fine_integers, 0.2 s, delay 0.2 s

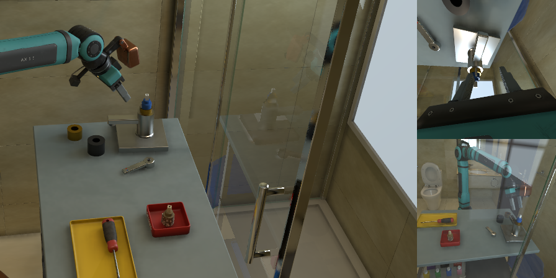R 524 416 1014, 42 32 -85, -62 79 -2, 57. Base. Camera 644 -1308 2104, 7 81 -58, 99 -2 11
52406,41552,101417,-8568,24544,2244,5735,0,0,0

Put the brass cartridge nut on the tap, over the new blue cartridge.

42910,40483,94900,-19250,23200,1417,6011,-15,-11,0
